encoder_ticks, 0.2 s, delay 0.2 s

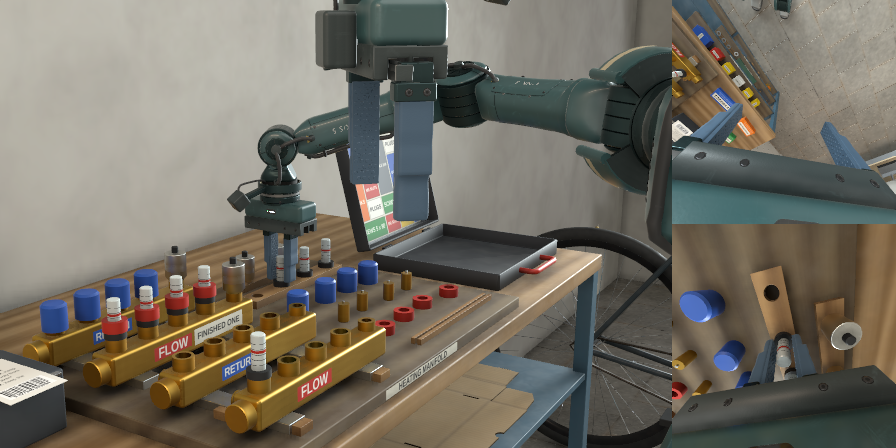R joints 97 68 -119 56 -75 73 -60, 457 -601 52, 0 0 -100, 71 -70 0, 23. L joints 134 33 -119 74 -55 98 -146, 504 230 362, 0 0 -100, 0 100 0, 110. Torso joints 422. Base. Camera 660 817 480, -20 -95 -24, -98 20 0
3151,2820,694,2687,1199,2878,1366,23,3571,2424,695,2893,1419,3163,391,110,422,0,0,2048

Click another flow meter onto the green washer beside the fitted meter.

3159,2822,695,2691,1194,2886,1368,11,3571,2424,695,2893,1419,3163,391,110,422,0,0,2048
